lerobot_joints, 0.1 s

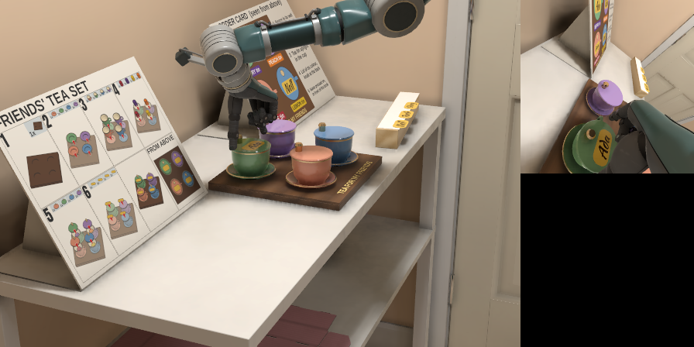R joints 42 -1 -34 43 -7 -106 130, 570 -134 883, -1 0 -100, -31 -95 0, 67, tips 15 -10 124, 15 101 125, 6 44 74, -9 40 66, -22 39 59. Torso joints 893. Base. Camera 141 1422 1433, 24 -90 -36, -97 -25 -2
{"j1.pos": 41.5, "j2.pos": -1.3, "j3.pos": -33.5, "j4.pos": 43.0, "j5.pos": -6.8, "j6.pos": -105.5, "j7.pos": 130.2, "grip.pos": 70, "thumb_x.pos": 14.7, "thumb_y.pos": -9.7, "thumb_z.pos": 123.5, "index_x.pos": 14.8, "index_y.pos": 101.1, "index_z.pos": 125.2, "middle_x.pos": 6.2, "middle_y.pos": 43.5, "middle_z.pos": 74.5, "ring_x.pos": -9.5, "ring_y.pos": 39.9, "ring_z.pos": 66.1, "little_x.pos": -21.5, "little_y.pos": 39.3, "little_z.pos": 59.4, "t1.pos": 893.4, "forward.pos": 0.0, "left.pos": 0.0, "turn_left.pos": 0.0}

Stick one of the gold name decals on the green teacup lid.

{"j1.pos": 41.8, "j2.pos": -1.6, "j3.pos": -33.5, "j4.pos": 41.5, "j5.pos": -6.9, "j6.pos": -104.6, "j7.pos": 130.4, "grip.pos": 70, "thumb_x.pos": 14.7, "thumb_y.pos": -9.6, "thumb_z.pos": 123.4, "index_x.pos": 14.8, "index_y.pos": 103.2, "index_z.pos": 124.5, "middle_x.pos": 6.5, "middle_y.pos": 43.4, "middle_z.pos": 73.9, "ring_x.pos": -9.5, "ring_y.pos": 39.9, "ring_z.pos": 66.2, "little_x.pos": -21.4, "little_y.pos": 39.3, "little_z.pos": 59.4, "t1.pos": 893.4, "forward.pos": 0.0, "left.pos": 0.0, "turn_left.pos": 0.0}
